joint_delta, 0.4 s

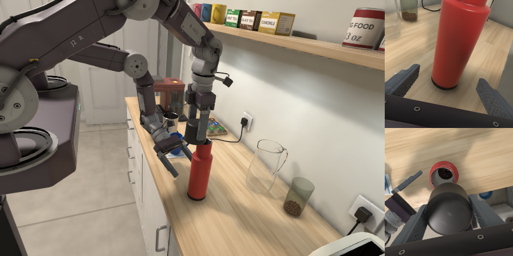R joints -20 48 73 0 58 -160, 504 -28 305, 0 1 -100, -1 -100 -1, 72. L joints 10 92 80 102 60 9, 513 42 92, 39 -79 -47, -90 -44 0, 104. Torso joints 887. Camera 214 -605 647, 38 80 -46, 92 -38 11

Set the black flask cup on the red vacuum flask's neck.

R500500500500500500478 L433545408541476549500
